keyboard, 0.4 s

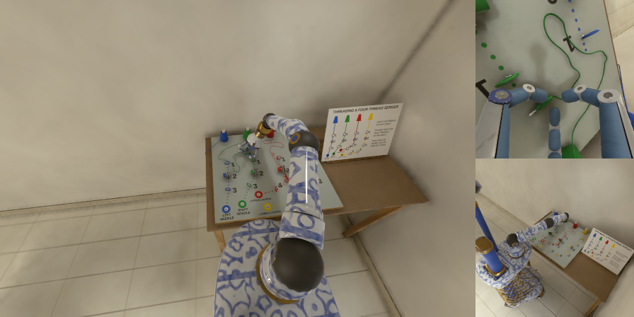R 44 769 655, -47 88 -9, -60 -24 76, 25, tips 0 -21 132, 18 10 133, -18 10 132. Base. Head -6 51. Camera 1569, 0 78 62, 100 0 0

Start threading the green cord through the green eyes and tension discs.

> d3 f14 w2 x4 thumb 0 1 1 index 0 0 2 middle 0 0 2
